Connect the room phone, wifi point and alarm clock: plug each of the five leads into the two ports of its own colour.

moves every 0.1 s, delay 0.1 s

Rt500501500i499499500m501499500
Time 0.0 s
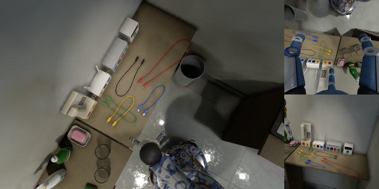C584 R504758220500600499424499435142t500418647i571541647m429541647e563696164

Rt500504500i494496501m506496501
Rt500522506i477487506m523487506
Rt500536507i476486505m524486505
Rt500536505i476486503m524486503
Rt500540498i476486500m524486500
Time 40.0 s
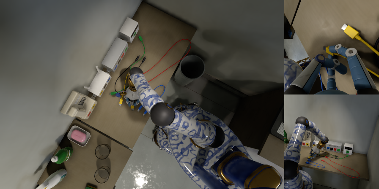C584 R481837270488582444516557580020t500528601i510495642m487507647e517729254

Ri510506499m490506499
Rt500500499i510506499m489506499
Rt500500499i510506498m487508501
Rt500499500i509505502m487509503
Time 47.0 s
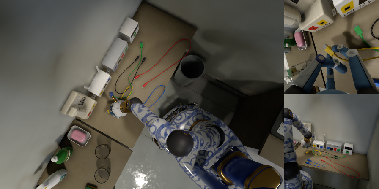C584 R452821261445583497583555510021t500528603i513501646m487500646e531710228

R480509493501530499500e489512469
R480511494501530499500e483522458
R479512496502528499500
R478512498502519500500
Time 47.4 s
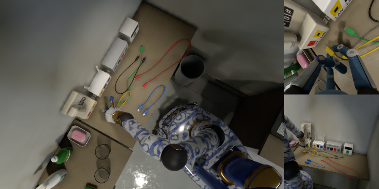C584 R444825260450584522579554473021t500528603i513501646m487500646e526715214

R481512502502511500500
R489508504
hold
hold
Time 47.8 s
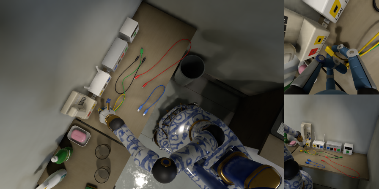C584 R438829260454584530575555462021t500528603i513501646m487500646e519729200

hold
R495502503
R490504506499500500500
R490503506
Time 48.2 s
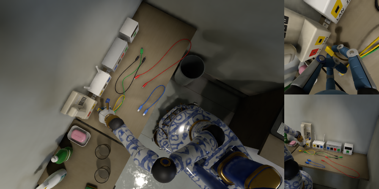C584 R437830261454583530575555462021t500528603i513501646m487500646e518730200

R493501505
R494499504
R495500503
R495500503
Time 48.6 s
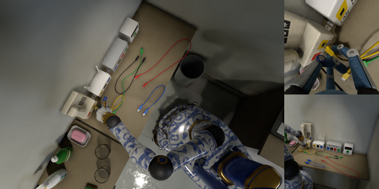C584 R433830263454584530575554462021t500528603i513501646m487501646e515733202

R495499503
R496499503
hold
hold
hold
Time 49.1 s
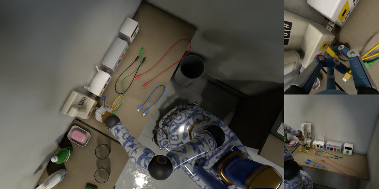C584 R432830263454584530575554462021t500528603i512505646m486503647e514734202

R502500500
R505500498500500501500
R504499499500500505500
R501496501499501508500
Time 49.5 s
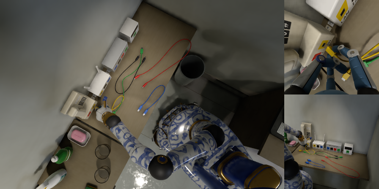C584 R433830263453583530574556462021t500528603i513503646m486502646e515732202

R498495503500501506500
R496498503
R495500502
R496499503
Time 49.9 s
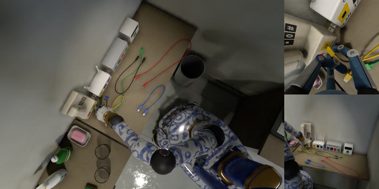C584 R432829264448580530570560461021t500528603i513503646m486502646e517727209

R497499502
hold
hold
hold
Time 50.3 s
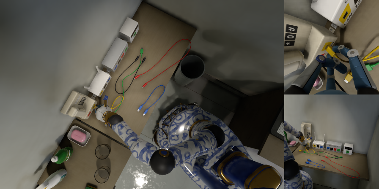C584 R432829264448580530570560461021t500528603i513504646m487503646e516728208

R495500502
R491501502502500499500
hold
hold
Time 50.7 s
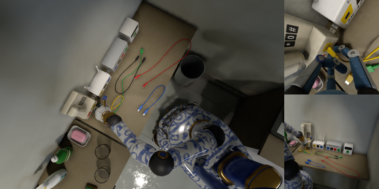C584 R430829264449580531571560462022t500528603i513506647m487505647e515730206

hold
hold
hold
hold
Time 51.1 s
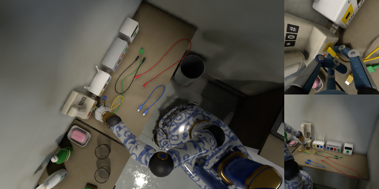C584 R430829264449580531570560462022t500528603i513507647m487505647e515731205

Ri505503500m492505500
Ri508505500m490506499
Ri510505499m490505498
Ri507503500m494503500
